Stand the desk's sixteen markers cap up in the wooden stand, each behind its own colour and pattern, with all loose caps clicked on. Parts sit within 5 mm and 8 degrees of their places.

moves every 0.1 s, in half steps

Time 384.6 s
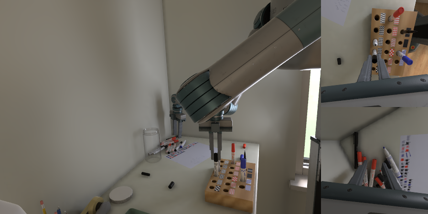C512 R520623570494599511549512413046e581559500 L551603442500600500597500474015e524521363

hold
R500508500500500500480
R500518500
R499528503
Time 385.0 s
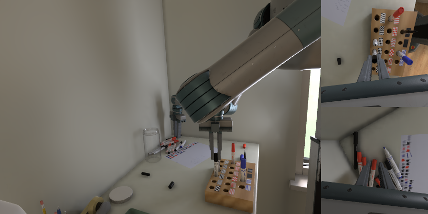C512 R520625570494599511549512413026e581559500 L551603442500600500597500474015e524521363

R499534503
R499536503
R499536503
R500528500
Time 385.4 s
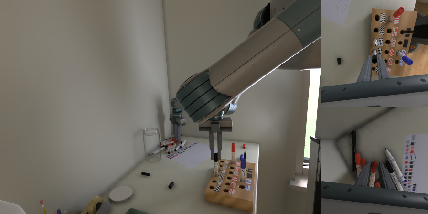C512 R520631571494599510549512413026e581558501 L551603442500600500597500474015e524521363

R500522500
hold
R502506499
hold
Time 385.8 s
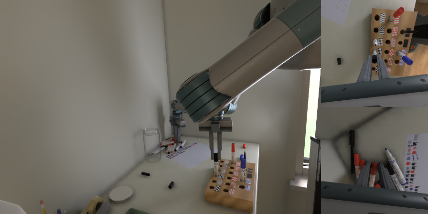C512 R519633571494599510549512413026e581558502 L551603442500600500597500474015e524521363

hold
hold
R502498499500500500485
hold
hold
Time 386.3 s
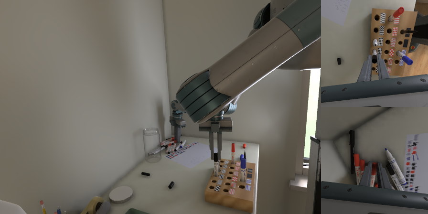C512 R520634571494599510549512413016e581558502 L551603442500600500597500474015e524521363

hold
R502496499
R507494501
R512494503
R521494508
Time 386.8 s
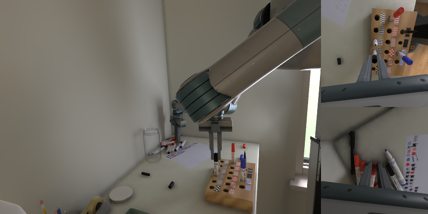C512 R520633572494599510549512413016e582558502 L551603442500600500597500474015e524521363

R528494514
R528498514
R524500511
hold
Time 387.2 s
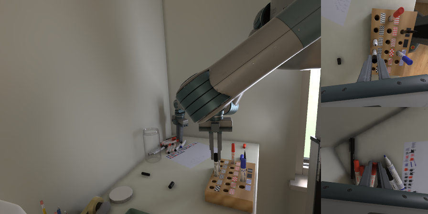C512 R524633574494599510549512413016e584559503 L551603442500600500597500474015e524521363

R510500502
hold
hold
hold
R501496497500500500510
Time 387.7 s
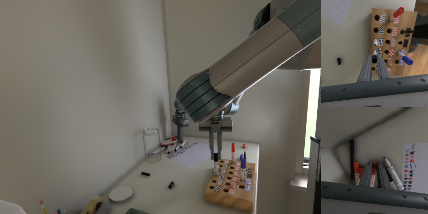C512 R525634574494599510549512413016e585559503 L551603442500600500597500474015e524521363

hold
hold
hold
R501496497
R501486497
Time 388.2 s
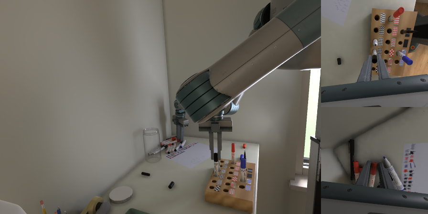C512 R525633574494599510549512413026e584559503 L551603442500600500597500474015e524521363

R497474493
R480458483
R461448469
R449448463
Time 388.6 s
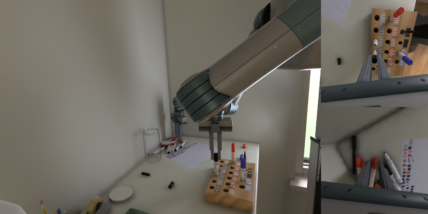C512 R522628572494599510549512413026e583559501 L551603442500600500597500474015e524521363

R448456464
R462472473
R480484484
hold
